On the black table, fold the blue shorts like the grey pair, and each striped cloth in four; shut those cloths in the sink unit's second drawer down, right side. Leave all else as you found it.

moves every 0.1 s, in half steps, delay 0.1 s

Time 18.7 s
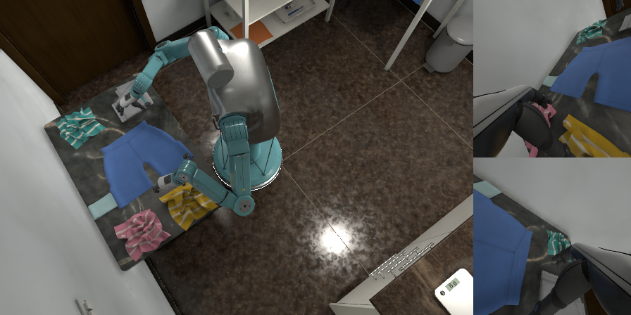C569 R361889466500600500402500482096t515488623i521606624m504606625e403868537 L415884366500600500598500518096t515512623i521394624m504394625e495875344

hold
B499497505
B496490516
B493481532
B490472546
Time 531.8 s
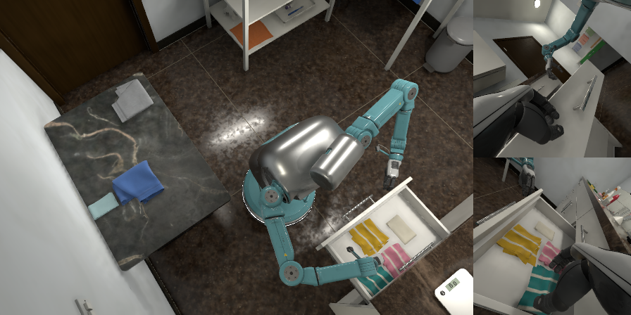C569 R630910284490599489593514535060t515509625i521584625m504584625e543867272 L673934379487580441518560578013t515467624i521439626m504439625e678853466

Le516484478
hold
hold
hold
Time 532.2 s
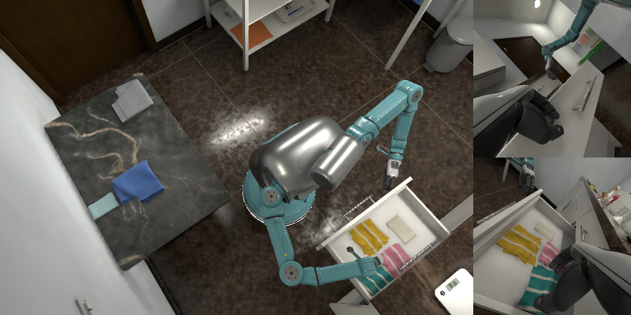C569 R630910284490599489593514535060t515509625i521584625m504584625e543867272 L673934379487580441518560578013t515467624i521439626m504439625e681850462

L505500491
L512500483498498501500
L515500481
L518502478
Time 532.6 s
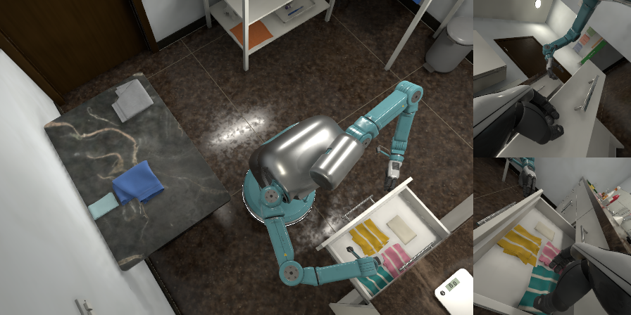C569 R630910284490599489593514535060t515509625i521584625m504584625e543867272 L674933377487579440517561577012t515467624i521439626m504441625e682851461

L519502475500498500500m500497501
L519502475498498501500
L519502475498498501500m499497501
L520504474m499496501
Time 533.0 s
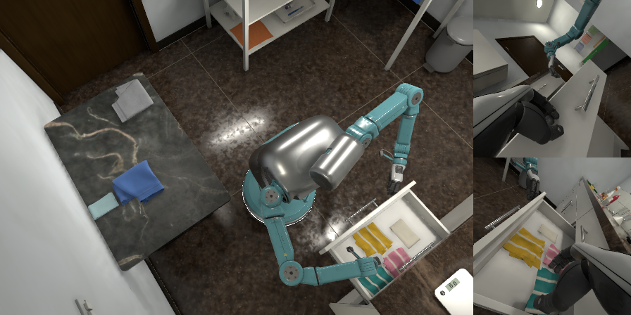C569 R630910284490599489593514535060t515509625i521584625m504584625e543867272 L678933372487578439516562577012t515467624i521439626m505441625e683854460

L523504472500498500500
L524504469498496501500
L525504468496496501500
L525504468496494501500
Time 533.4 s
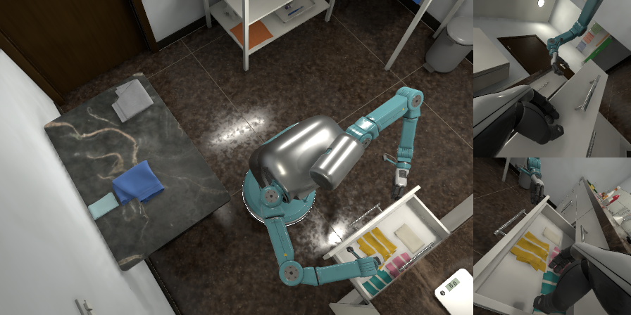C569 R630910284490599489593514535060t515509625i521584625m504584625e543867272 L682934366487577438515563576013t515467624i521439626m504439625e685858459

L526504465496494501500
L529504462493492501500
L530506461493492501500
L530506461494492502500m499498501
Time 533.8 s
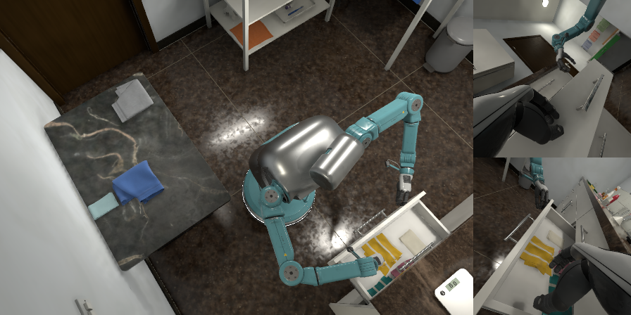C569 R630910284490599489593514535060t515509625i521584625m504584625e543867272 L687935358490574434511567573013t515467624i521439626m504439625e687865456

L530506461494492502500
L530508461493492501500
L532508460493492501500m499499500
L531506458493492501500
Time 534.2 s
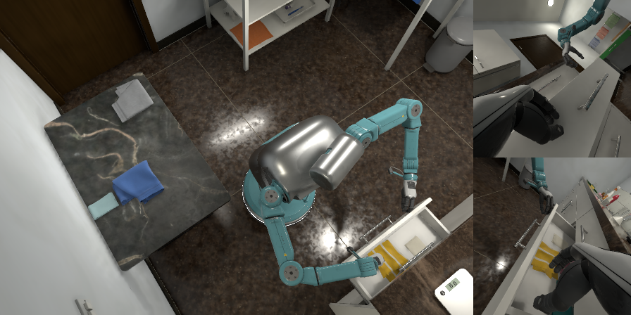C569 R630910284490599489593514535060t515509625i521584625m504584625e543867272 L693936350492570429508571570013t515467624i521439626m504438626e689872453

L532506460496492501500
L530506461496494501500
L529504462496494501500
L529504462497494500500
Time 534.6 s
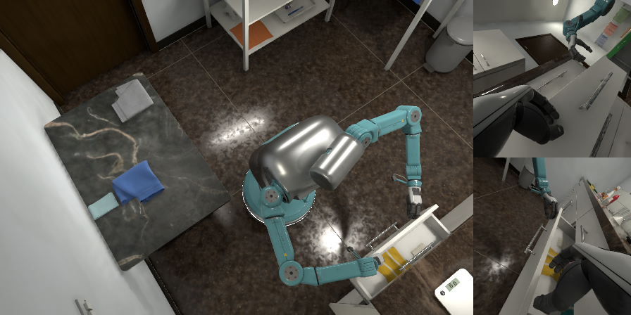C569 R630910284490599489593514535060t515509625i521584625m504584625e543867272 L699936342495567426504574567013t515467624i521439626m504439625e690879448

L527504463497494500500
L526504465497494500500
L524504466498494501500m500499501
L524504469498494501500
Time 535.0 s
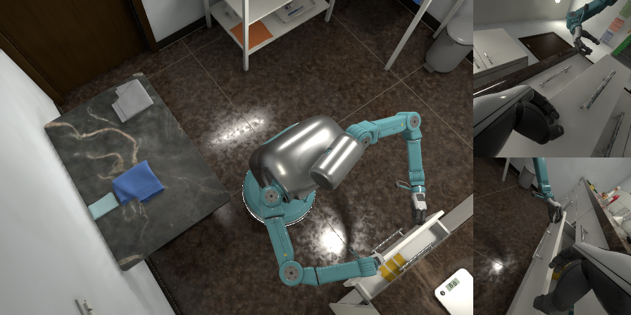C569 R630910284490599489593514535060t515509625i521584625m504584625e543867272 L704937335498565424502576565013t515467624i521439626m504439625e691885443

L522504470497496500500
L521504471497496500500
L520504474498496501500
L519504475498496501500
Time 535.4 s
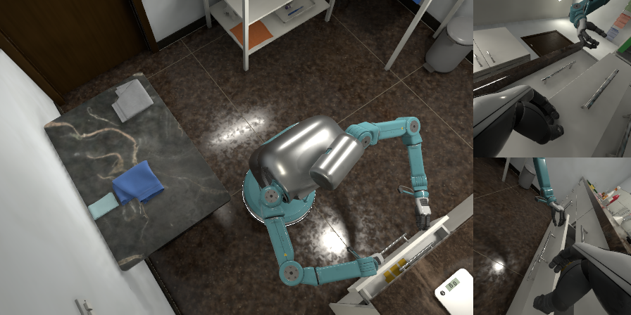C569 R630910284490599489593514535060t515509625i521584625m504584625e543867272 L708937329500563422500578563013t515467624i521439626m504440625e691889439

L517502476
L517504476500496500500m499498501
L517504476498496501500
L515504481
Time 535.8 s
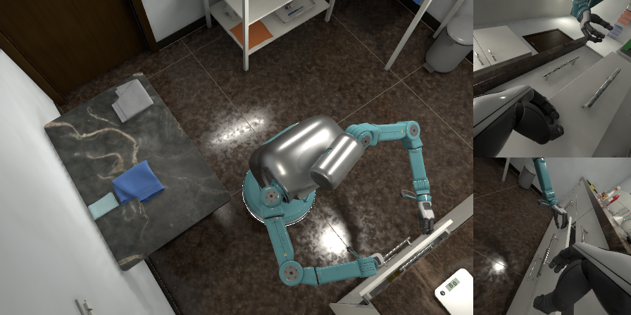C569 R630910284490599489593514535060t515509625i521584625m504584625e543867272 L712937324502562422499578562013t515467624i521439626m504440625e692892435

L510502487500498500500
hold
Lm500498500
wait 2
L504500495
